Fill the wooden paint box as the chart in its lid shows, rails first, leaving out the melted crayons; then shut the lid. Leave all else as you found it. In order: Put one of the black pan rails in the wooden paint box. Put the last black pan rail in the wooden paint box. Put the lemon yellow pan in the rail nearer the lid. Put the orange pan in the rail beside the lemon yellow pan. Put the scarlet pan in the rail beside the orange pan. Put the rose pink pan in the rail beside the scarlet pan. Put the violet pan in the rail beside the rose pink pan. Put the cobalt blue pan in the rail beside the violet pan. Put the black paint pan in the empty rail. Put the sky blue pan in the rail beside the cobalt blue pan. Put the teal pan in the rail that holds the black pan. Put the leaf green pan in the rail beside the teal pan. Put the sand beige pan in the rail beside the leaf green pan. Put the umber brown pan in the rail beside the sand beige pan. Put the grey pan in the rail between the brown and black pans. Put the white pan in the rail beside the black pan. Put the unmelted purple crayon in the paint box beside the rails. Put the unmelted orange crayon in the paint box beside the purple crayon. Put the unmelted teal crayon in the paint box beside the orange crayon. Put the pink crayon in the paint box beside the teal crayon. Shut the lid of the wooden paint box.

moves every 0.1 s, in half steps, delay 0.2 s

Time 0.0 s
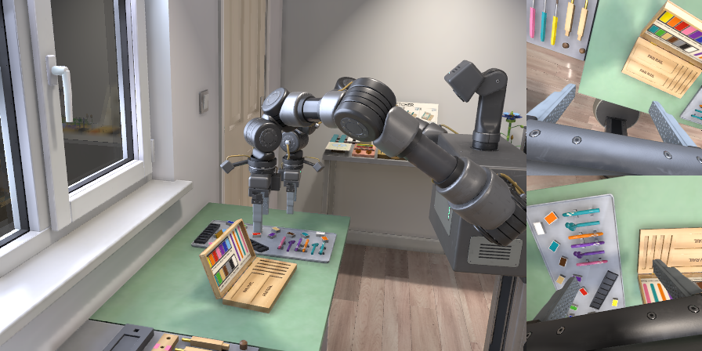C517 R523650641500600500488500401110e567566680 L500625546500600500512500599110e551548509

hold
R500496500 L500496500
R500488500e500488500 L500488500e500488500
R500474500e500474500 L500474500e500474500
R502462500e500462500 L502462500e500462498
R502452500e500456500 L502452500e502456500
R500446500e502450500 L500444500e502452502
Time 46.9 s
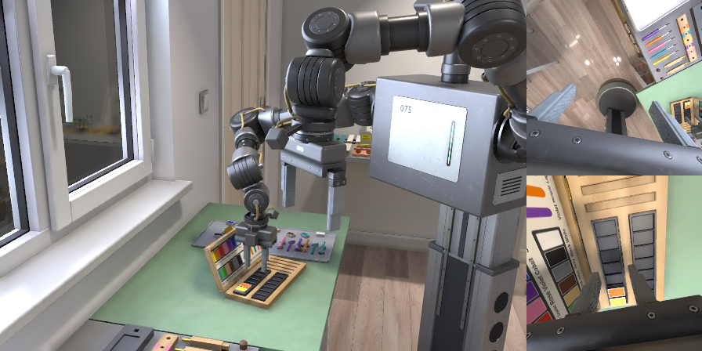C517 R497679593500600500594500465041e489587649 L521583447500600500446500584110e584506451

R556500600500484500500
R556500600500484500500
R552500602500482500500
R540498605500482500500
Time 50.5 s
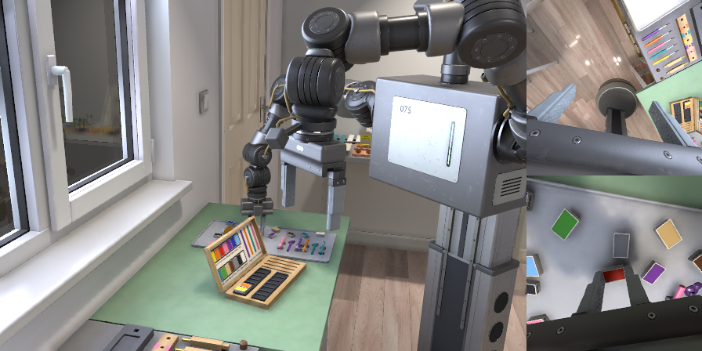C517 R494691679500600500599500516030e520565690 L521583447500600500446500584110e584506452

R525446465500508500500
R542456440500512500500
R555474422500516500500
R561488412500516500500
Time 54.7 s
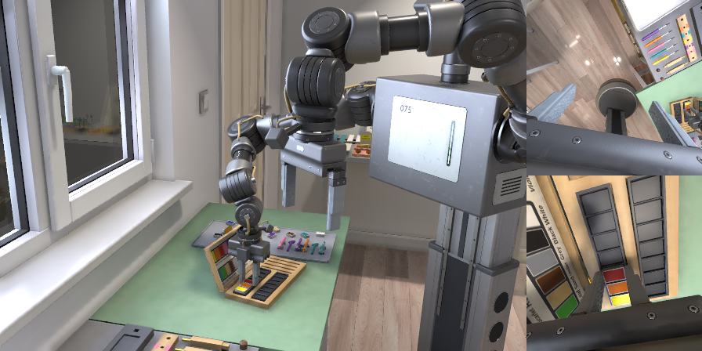C517 R491688584500600500590500457039e487592638 L521583447500600500446500584110e584506451

hold
R502494500
R502484500
R506472512500498500500
R517462529500496500500
R530464555500492500500
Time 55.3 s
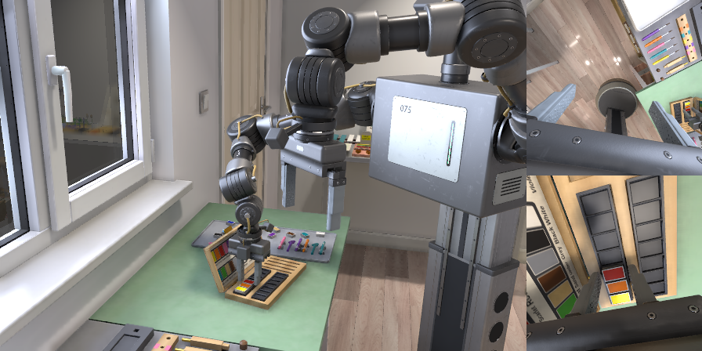C517 R491686584500600500590500457041e487591639 L521583447500600500446500584110e584506451

R545478582500486500500
R554492600500484500500
R558498606500484500500
R558498606500484500500
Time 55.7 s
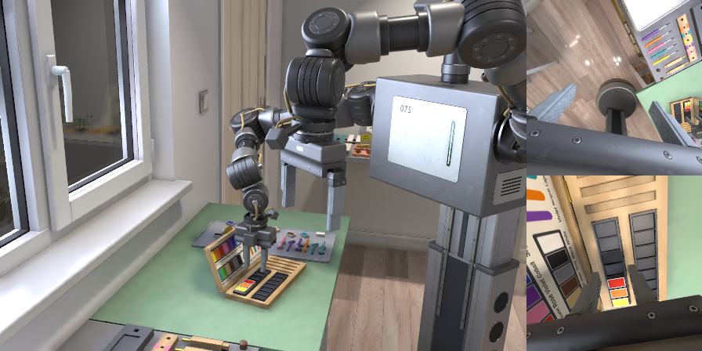C517 R497680594500600500593500462041e489587649 L521583447500600500446500584110e584506451

R556498604500484500500
R556500604500484500500
R554500604500482500500
R540500607500482500500
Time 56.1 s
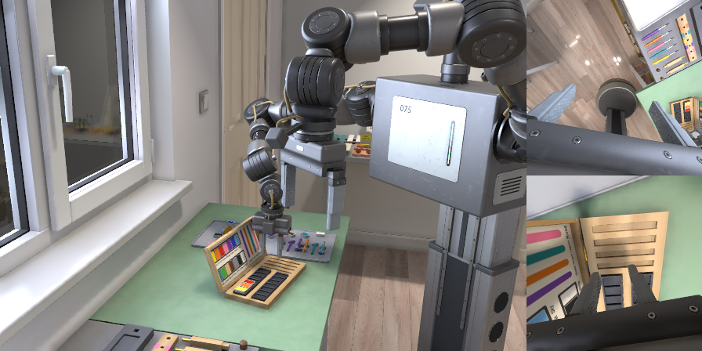C517 R508679615500600500596500473041e500582669 L521583447500600500446500584110e584506451

R520500611500484500500
R486500607500484500500
R449498594500482500500
R417498577500482500500
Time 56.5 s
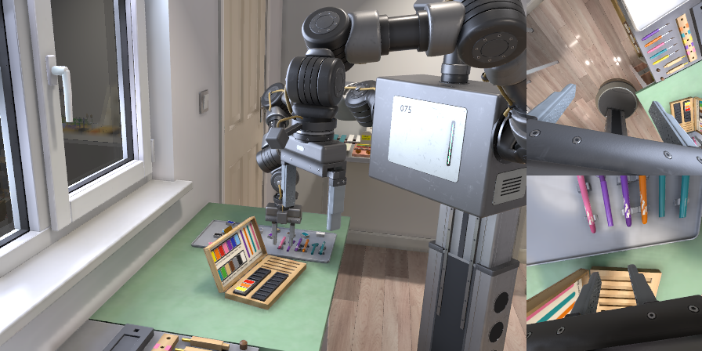C517 R517680637500600500599500485041e514570686 L521583447500600500446500584110e584506451

R400500562500484500500
R392500550500484500500
R389500542500484500500
R389500530500484500500
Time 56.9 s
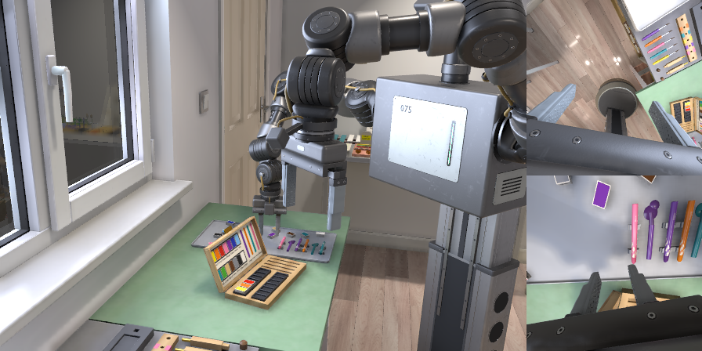C517 R503679653500600500600500496041e520563690 L521583447500600500446500584110e584506451

R385500518500484500500
R386502502500484500500
R389504486502484502500e444538450
R405512479502486502500
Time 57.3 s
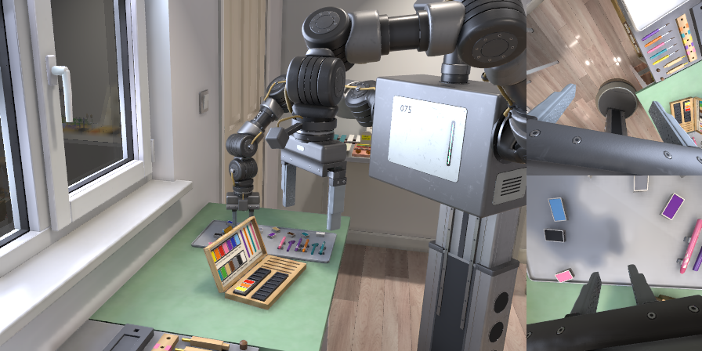C517 R480680660500600499600500508041e515567687 L521583447500600500446500584110e584506451

R427524479502488502500
R455534486
R478530493
R494518500
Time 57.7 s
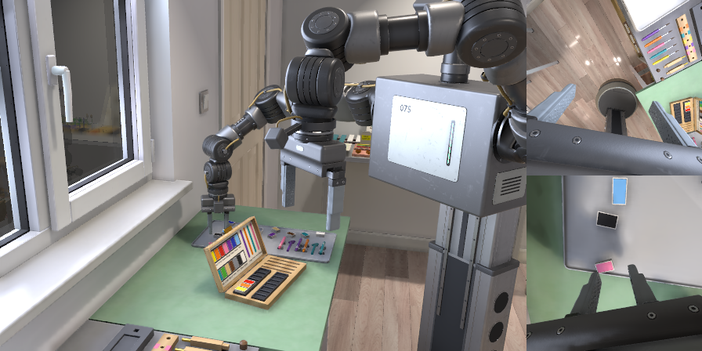C517 R461682657500600500598500518041e505574677 L520583447500600500446500584110e584506451

R500508500
hold
R500500500500498500500
hold
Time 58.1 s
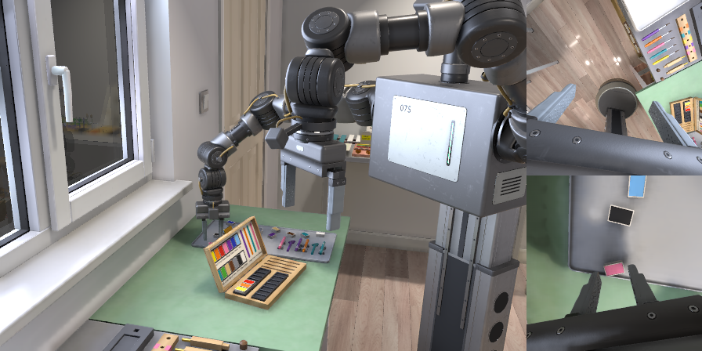C517 R458687657500600500598500519041e502578673 L521583447500600500446500584110e584506451

hold
R500512500500502500500
R500522500
R502524500
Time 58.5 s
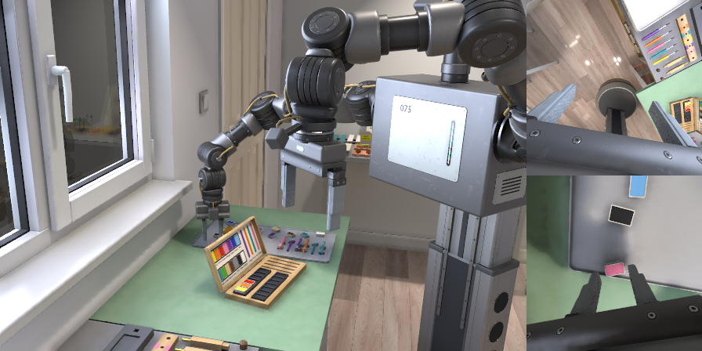C517 R457687657500600500598500520041e502578673 L521583447500600500446500584110e584506451

R500518500
R500510500
hold
hold
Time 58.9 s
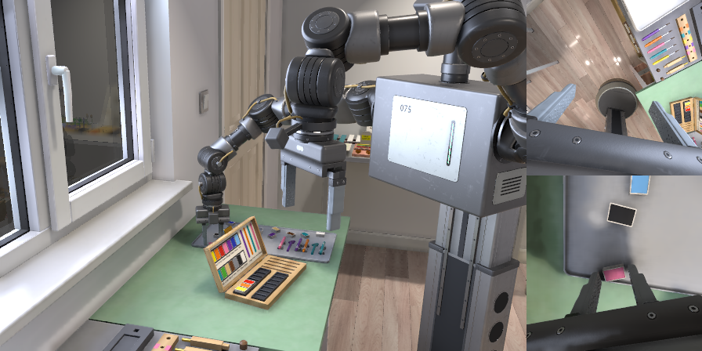C517 R457691657500600500598500519041e501580671 L521583447500600500446500584110e584506451

R500498500500500500487
hold
R500500500
hold
R502498500
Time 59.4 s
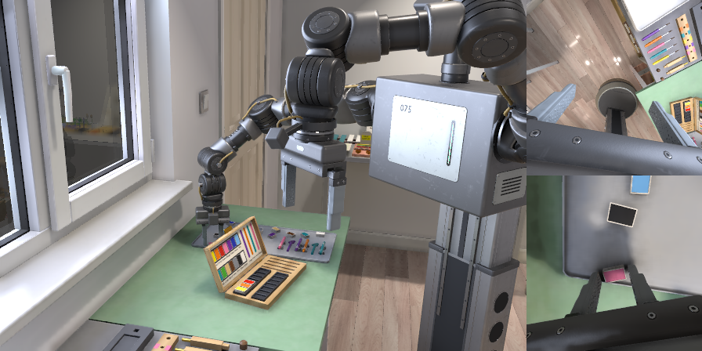C517 R457691657500600500598500519039e501581671 L521583447500600500446500584110e584506451

R502490500
R502478500500502500497
R512458504
R528444507500504500500
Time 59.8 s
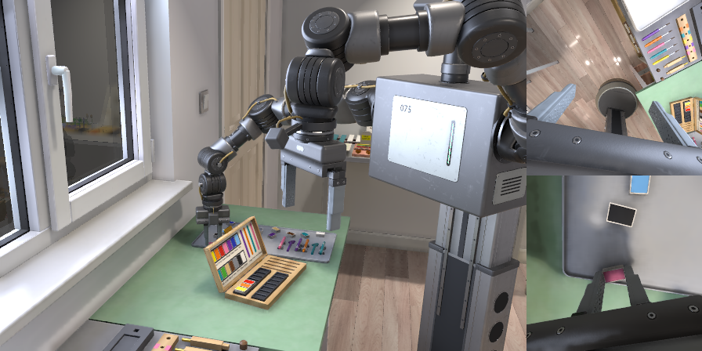C517 R458691657500600500598500519030e502580672 L521583447500600500446500584110e584506451

R559448516500508500500
R587466523500514500500
R607484518500516500500
R612494506498516500500
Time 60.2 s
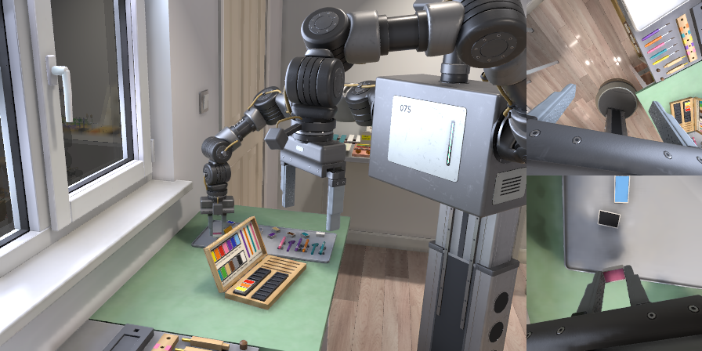C517 R463681658500600500599500516030e507573679 L521583447500600500446500584110e584506451

R614498490498516500500
R611500476498516498500
R609500464500518498500
R607500456500518498500
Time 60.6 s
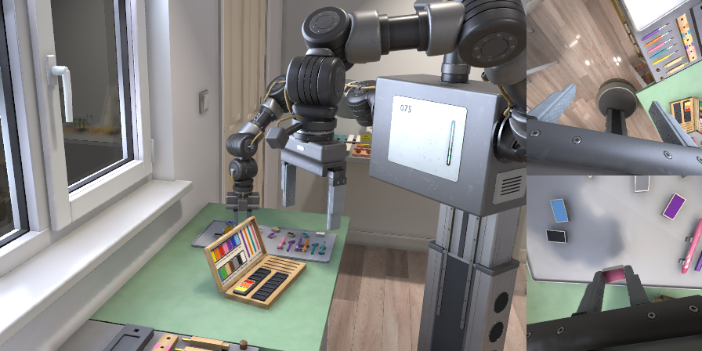C517 R485679660499600500600501504030e517565688 L521583447500600500446500584110e584506451

R600500448500516500500
R594500439498516500500
R571500421498516500500
R547500404500516498500
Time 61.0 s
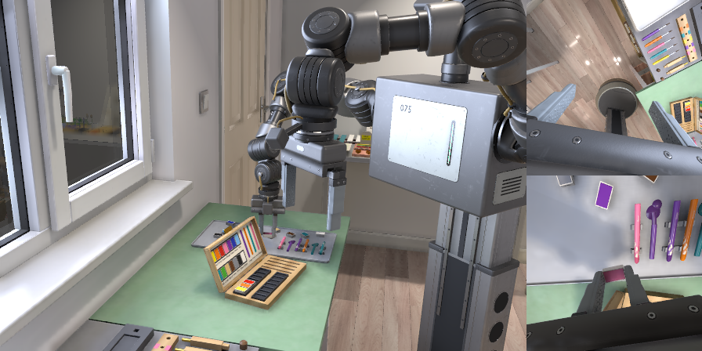C517 R507679651500600500600500492030e520563690 L521583447500600500446500584110e584506451

R508502396500516498500
R476502393500516498500e429566426
R454500396500516500500e427554417
R446498398500518500500
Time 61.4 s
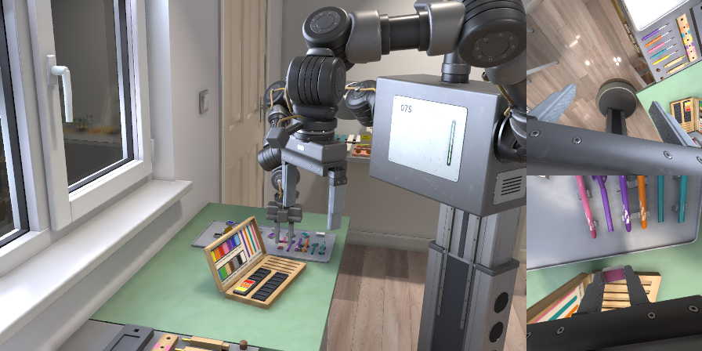C517 R517679633500600500598500481030e512572684 L521583447500600500446500584110e584506451

R446500400500518500500
R447500402500516500500
R447500404502516500500
R449504408500516500500
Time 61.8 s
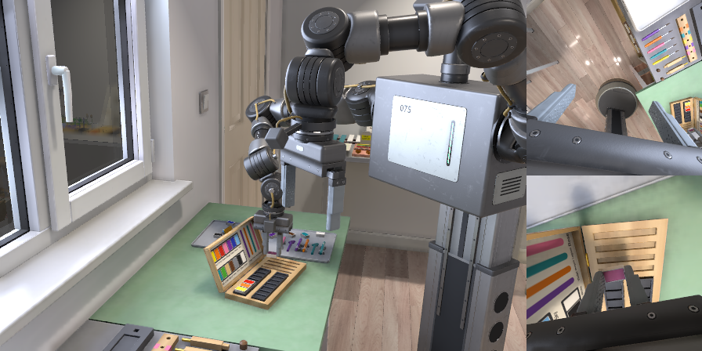C517 R507679612500600499595500469030e498582667 L521583447500600500446500584110e584506451

R457512421500514500500
R468518441500510500500
R481520465e487510460
R491518484
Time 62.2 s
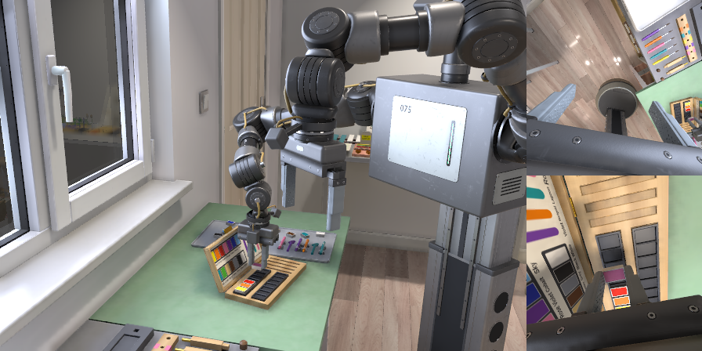C517 R496681594500600500591500459030e490588650 L521583447500600500446500584110e584506451

R498512496
hold
hold
R500498502500502500500
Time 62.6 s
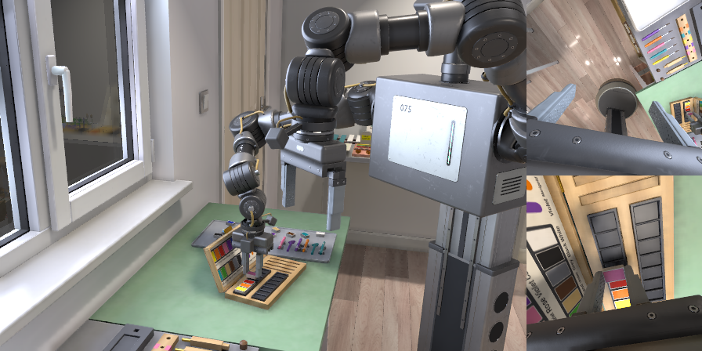C517 R493684589500600500590500457030e488590644 L521583447500600500446500584110e584506451

hold
R500500500
R502502498
R504504498
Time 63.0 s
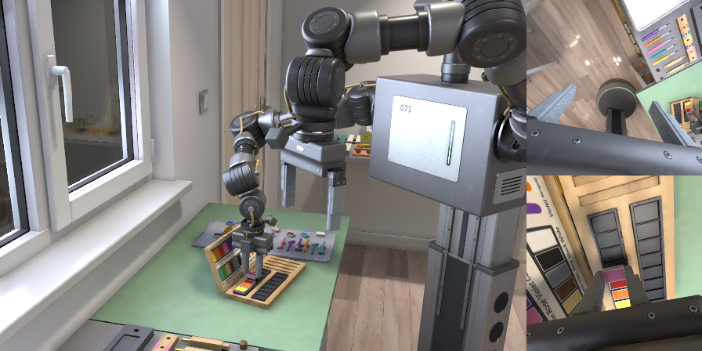C517 R493684589500600500590500456030e488590644 L521583447500600500446500584110e584506451

R502506500
R502510500
R500512500
R500510500
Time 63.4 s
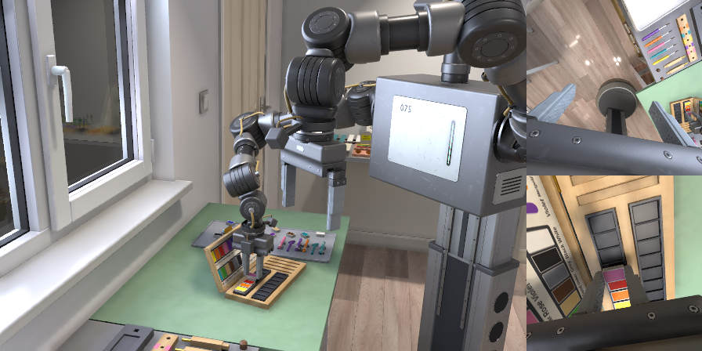C517 R494685589500600500590500457030e488590644 L521583447500600500446500584110e584506451

R500508500
R500506500
R500504500
hold
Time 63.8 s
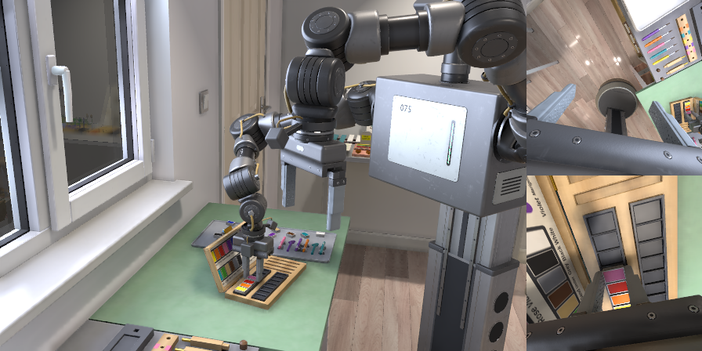C517 R494687589500600500590500457030e488591644 L521583447500600500446500584110e584506451

hold
hold
hold
R500498500500500500511
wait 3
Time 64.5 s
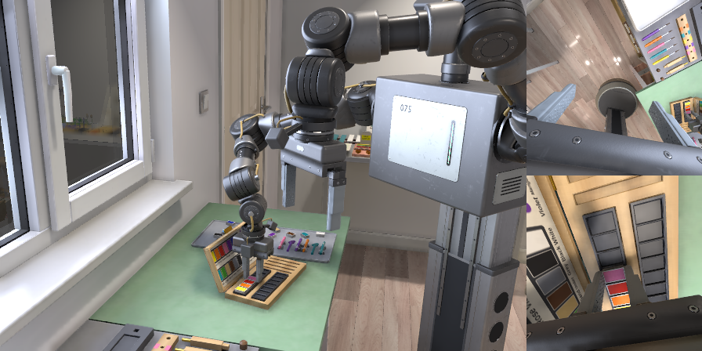C517 R494687589500600500590500457033e489592644 L521583447500600500446500584110e584506451

hold
R500490500
R502480504500498500500
R511466518500492500500
R523460535500482500500
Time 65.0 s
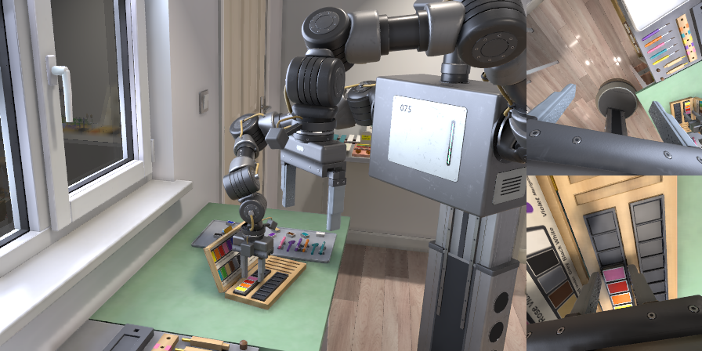C517 R494686589500600500590500457041e488591644 L521583447500600500446500584110e584506451

R534470557500472500500
R545484574500464500500
R549494582500462500500
R549498582500460500500
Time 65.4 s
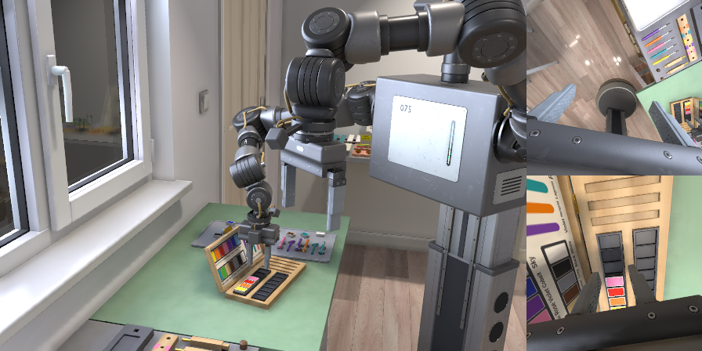C517 R499680598500600500595500470041e490587651 L521583447500600500446500584110e584506451

R549500584500460500500
R549500584500460500500
R547500584500460500500
R543500585500460500500
